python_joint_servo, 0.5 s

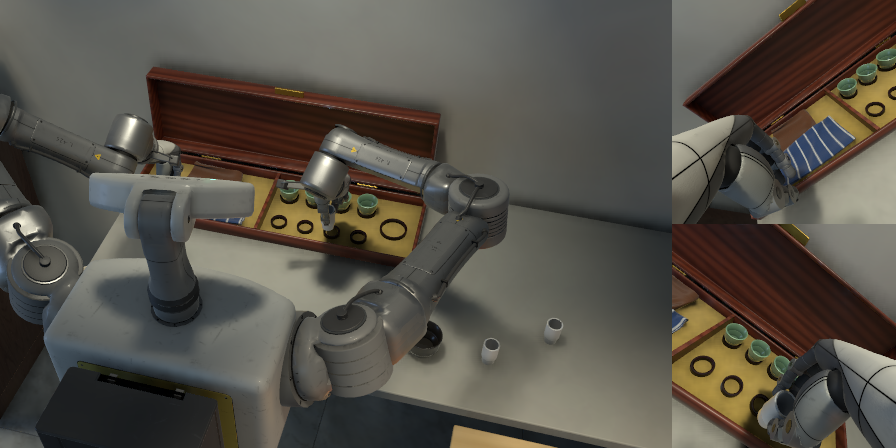R joints 78 40 -78 91 -130 68 -105, 673 -56 114, -1 0 -100, 100 0 -1, 23, tips 15 29 134, 26 68 135, 6 68 135, -11 46 60. L joints 98 74 -123 124 42 -44 95, 610 286 162, -9 0 -100, -100 -1 9, 9, tips 17 -38 135, 24 -63 135, 6 -63 136, -11 -64 132. Torso joints 741. Base. Camera -555 -356 1382, 68 16 -72, 24 -97 2
right.servo_j([1.354, 0.706, -1.369, 1.587, -2.276, 1.191, -1.827])
right.gripper.move(0.023)
right.move_thumb(0.015, 0.029, 0.134)
right.move_index(0.026, 0.068, 0.135)
right.move_middle(0.006, 0.068, 0.135)
right.move_ring(-0.011, 0.046, 0.060)
left.servo_j([1.705, 1.293, -2.144, 2.169, 0.741, -0.771, 1.665])
left.gripper.move(0.009)
left.move_thumb(0.017, -0.038, 0.135)
left.move_index(0.024, -0.063, 0.135)
left.move_middle(0.006, -0.063, 0.136)
left.move_ring(-0.011, -0.064, 0.132)
torso.move(0.741)
base.move(0.000, 0.000, 0.000)

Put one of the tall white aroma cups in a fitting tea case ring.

right.servo_j([1.399, 0.508, -1.362, 1.382, -2.275, 1.203, -1.840])
right.gripper.move(0.008)
right.move_thumb(0.016, 0.042, 0.131)
right.move_index(0.025, 0.061, 0.133)
right.move_middle(0.007, 0.062, 0.133)
right.move_ring(-0.011, 0.046, 0.061)
left.move_thumb(0.017, -0.039, 0.135)
left.move_ring(-0.012, -0.064, 0.132)
